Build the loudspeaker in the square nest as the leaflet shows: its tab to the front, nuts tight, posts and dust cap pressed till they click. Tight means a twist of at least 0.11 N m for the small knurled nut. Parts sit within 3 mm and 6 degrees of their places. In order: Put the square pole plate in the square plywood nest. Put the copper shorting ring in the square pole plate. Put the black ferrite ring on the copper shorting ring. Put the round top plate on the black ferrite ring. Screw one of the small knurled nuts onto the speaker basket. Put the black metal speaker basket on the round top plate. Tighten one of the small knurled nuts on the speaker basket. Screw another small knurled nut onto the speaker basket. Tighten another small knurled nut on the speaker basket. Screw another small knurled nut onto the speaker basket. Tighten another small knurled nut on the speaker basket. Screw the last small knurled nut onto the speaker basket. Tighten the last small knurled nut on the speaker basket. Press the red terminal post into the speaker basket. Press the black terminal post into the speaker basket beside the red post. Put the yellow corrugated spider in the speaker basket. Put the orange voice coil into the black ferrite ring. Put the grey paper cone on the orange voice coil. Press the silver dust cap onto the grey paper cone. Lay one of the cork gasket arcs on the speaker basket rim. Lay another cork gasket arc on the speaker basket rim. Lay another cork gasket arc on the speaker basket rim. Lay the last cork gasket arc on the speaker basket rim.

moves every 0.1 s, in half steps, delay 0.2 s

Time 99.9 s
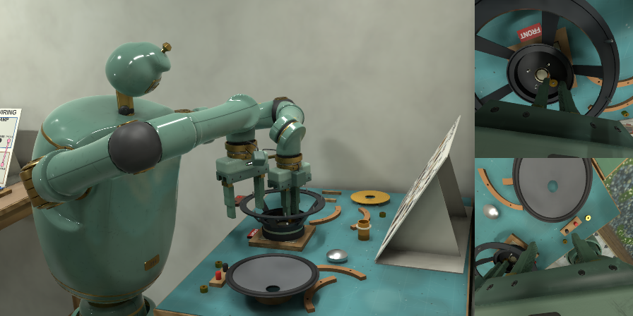C516 R498618552500600499420500439068e453562496 L527640604500600499557500583019e528585678

L499500498500388500500
L499500498500388500500
L499500498500390500500
L499502498500388500500
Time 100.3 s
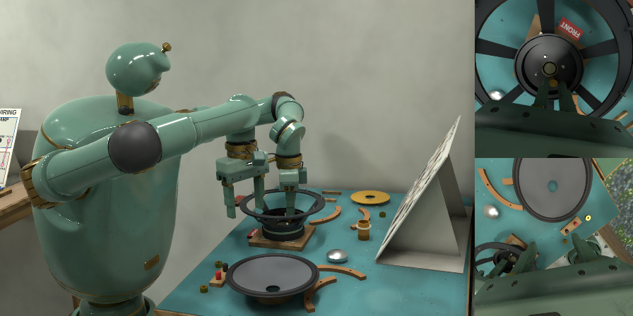C516 R498618552500600499420500439068e453562496 L527640604501600499480501598019e528582677

L500502500500390500504
L500500500500390500500e497472495
L500500500500388500500
L500500500500388500500
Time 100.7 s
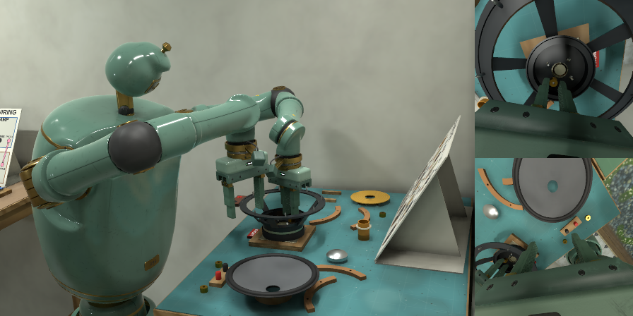C516 R498618552500600499420500439068e452562496 L527640604501600499415501553023e528577677

L500502500501390502500
L501502502501390502500
L500502500500390500500
L500500500500388500500
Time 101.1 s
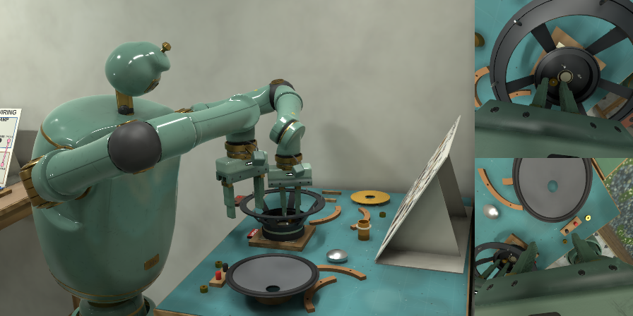C516 R498618552500600499420500439068e452562496 L528640604501600499403500475023e527572676

L501500502500388500500
L499504503500388500500
L498508501500396500500e494472494
L498516501500428500500e498482492
